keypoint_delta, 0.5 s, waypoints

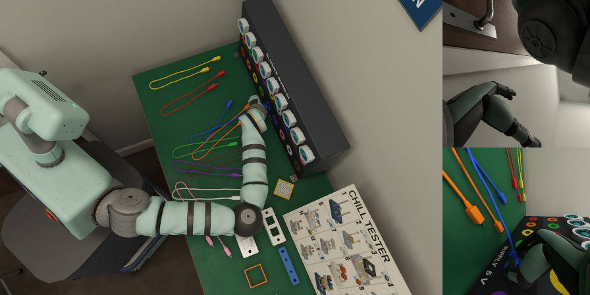R 152 1022 491, 59 77 23, -37 0 93, 3, tips 17 28 91, 15 48 92, 6 37 53. L -521 874 485, 69 -72 5, 62 55 -56, 81, tips 13 10 103, 18 -89 104, 3 -90 105. Base. Camera 1875, 0 95 31, 100 0 0

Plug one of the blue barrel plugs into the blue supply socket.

R513503502499499503502499495t501522486i505479483m500500500 L501500501501500499501500499t500500500i500500500m500500500 B500500500
